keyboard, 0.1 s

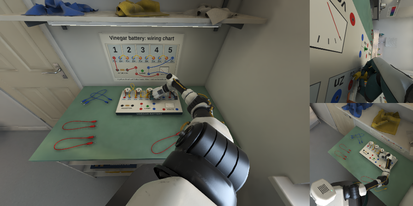R -19 591 650, -53 67 52, -70 0 -71, 0, tips 14 36 106, 19 57 110, 7 45 62, -11 43 56, -22 42 51. Base. Head -50 45. Camera 1484, 1 72 70, 100 -1 0

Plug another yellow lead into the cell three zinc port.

> x1
